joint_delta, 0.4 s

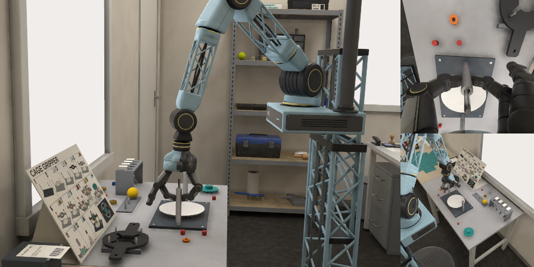R joints -39 49 -6 116 22 13 18, 540 323 98, 4 3 -100, 100 -7 3, 13, tips 0 -21 157, 30 95 176, 0 15 160, -30 95 176. Torso joints 651. Base. Camera 515 1873 574, -3 -99 -15, -100 2 3

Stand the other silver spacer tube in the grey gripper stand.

R501500501500500499499546t500465521i500497502m500534520r500497502 B500500500
